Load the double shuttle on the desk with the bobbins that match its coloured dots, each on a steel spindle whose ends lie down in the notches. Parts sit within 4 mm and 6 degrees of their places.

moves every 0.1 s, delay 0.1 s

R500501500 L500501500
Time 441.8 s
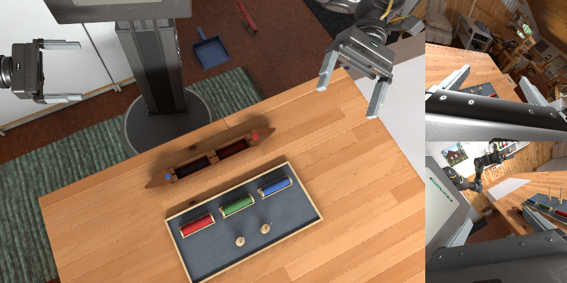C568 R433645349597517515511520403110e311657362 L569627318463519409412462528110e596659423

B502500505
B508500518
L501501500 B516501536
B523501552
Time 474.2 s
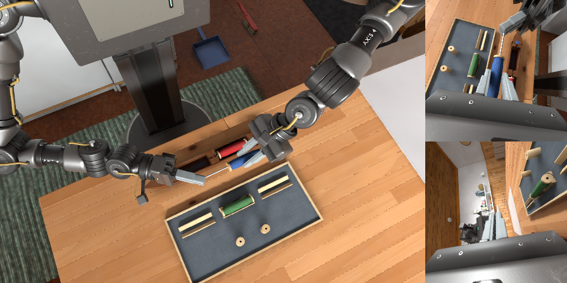C568 R501693298597500475500600500003e370692318 L524692311444578473456500590024e602621377

L471501486e485497474
L478500489499500500500
L485500493
L493501497
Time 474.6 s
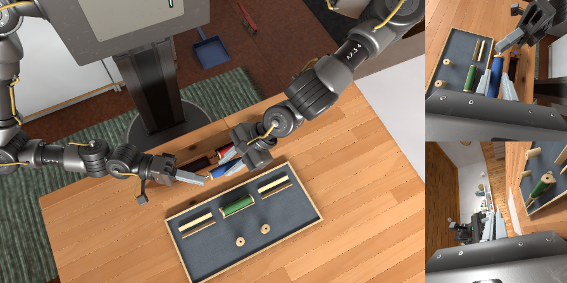C568 R501693298597500475500600500003e370692318 L513692306444578473456500590024e596622367

R500501501500500500519
hold
R500501500
hold
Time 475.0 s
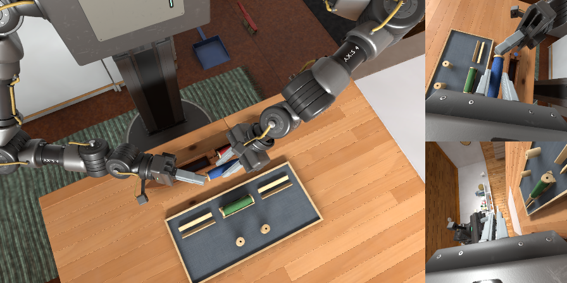C568 R501693298597500475500600500013e370692318 L512692306444578472456500590024e595622365

hold
hold
R499501500
R495501497
R488501494500500500518
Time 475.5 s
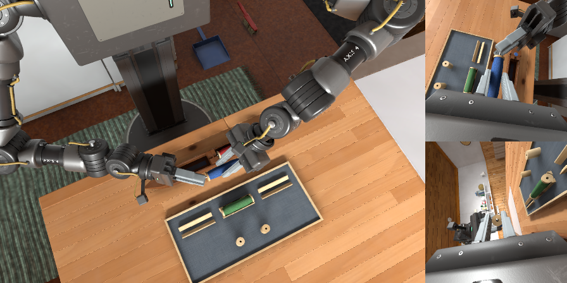C568 R501693298597500475500600500022e370692318 L512692306444578472456500590024e595622365

R479500489499499501500
R474500485497498502500 L499501500
R480500487492497505500 L495503502
R488501492488495509500 L490507505
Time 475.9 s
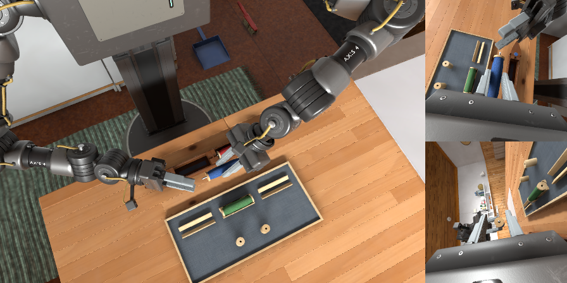C568 R493693294597501477498600498040e363687316 L512692306444578472456500590024e595622365

R494501495486493510500 L483513510501500499500
R494501495486493510500 L475518514
R493501494486493510500 L468523517501500498500
R493501494486493510500 L464525519
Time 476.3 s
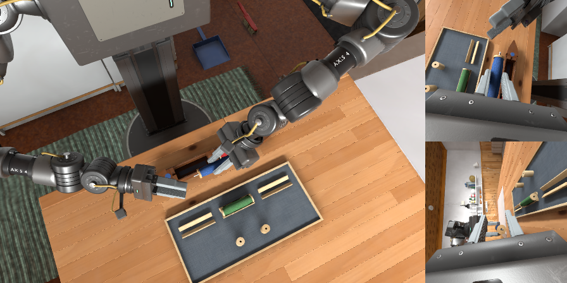C568 R489693291598511484486597478040e358679309 L505697310445579473456500590024e592626362

R493501494486493511500 L466526518500500498500
R494500494486493511500 L472528515
R494500493486493511500 L484530509501501499500
R494501494486493510500 L494531504
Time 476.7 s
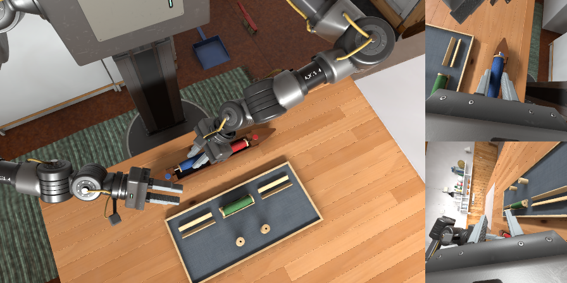C568 R486692289597523490475587457040e356670302 L491708317447580474456500590024e585636355

R493501493486493510500 L499524501e495511500
R493501493486493510500 L500517501
R493500493486493511500 L500508500500500499500
R493500494486493511500 L500504500
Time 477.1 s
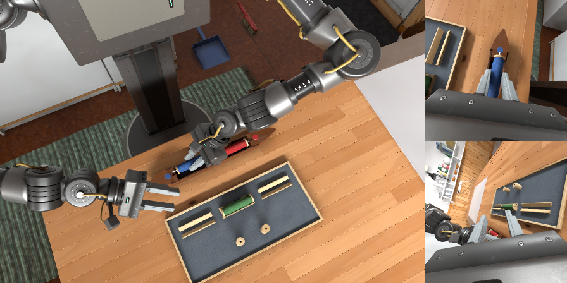C568 R483692286593536494468571437040e356663297 L489718318447581475457500590024e582643355

R493500493486493510500
R493501492486493510500
R493500492486493510500
R493500493486493511500
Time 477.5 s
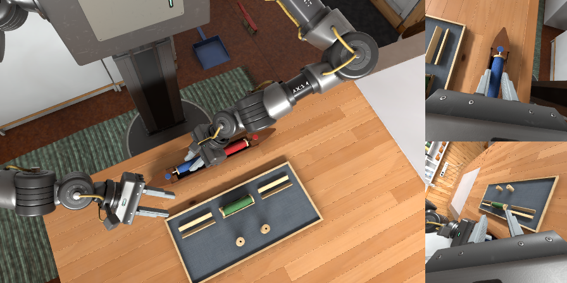C568 R480692283587549494466551421040e357655292 L489719318448581475457500590024e581643355

R492500493486494511500e506479487
R493500492486494510500
R493500492486493510500
R493500492486493510500
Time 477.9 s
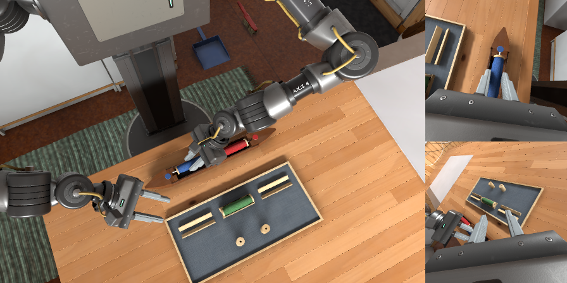C568 R477692279579560490468528409040e359648288 L489719318448581475457500590024e582643355

R493500492487494510500
R493500493489495509500
R495500495492496506500
R497501497495497504500
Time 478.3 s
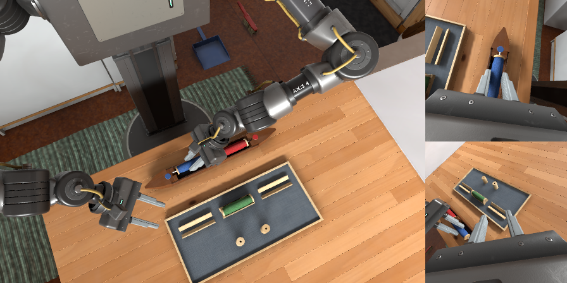C568 R474691276571569485474506403040e362643284 L489719318448581475457500590024e582643355

R499501499497499502500
R500501500499500501500
hold
R500501500
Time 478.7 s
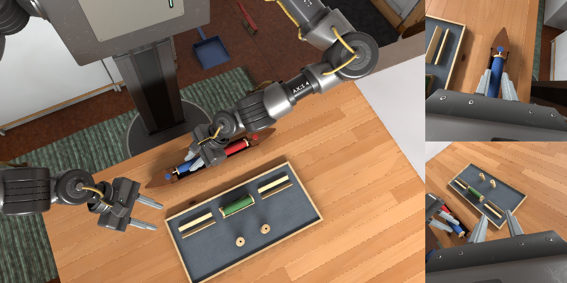C568 R473691275569571483477500403040e363642284 L489719318448581475457500590024e582643355

hold
L500503501
L499506501
L500508501
L500509500
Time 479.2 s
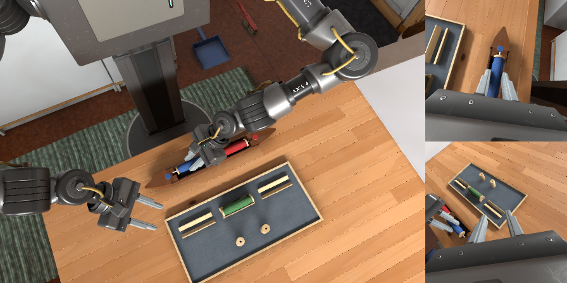C568 R473691275569571484477500403040e363642284 L489720318448581475457500590024e581644355

L500508500
L500507501
L499506500
L498505499
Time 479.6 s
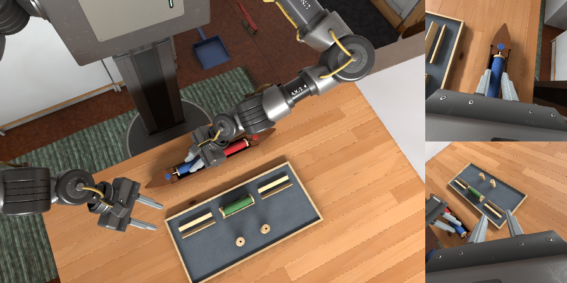C568 R473691275569571484477500403040e363642284 L489723318448581475457500590024e581646356

L498505499
L500505500499500501500
L501505500499500503500
L501505501499500503500
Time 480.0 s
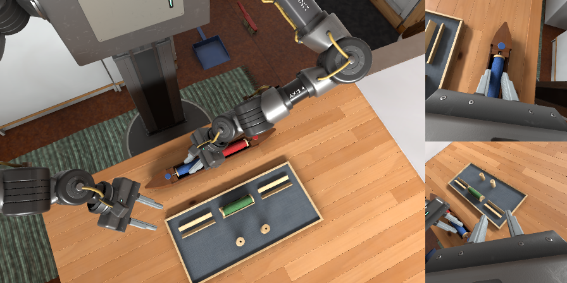C568 R473691275569571484477500403040e363642284 L488724318447581475457500590024e580648356

hold
hold
L500501500
hold
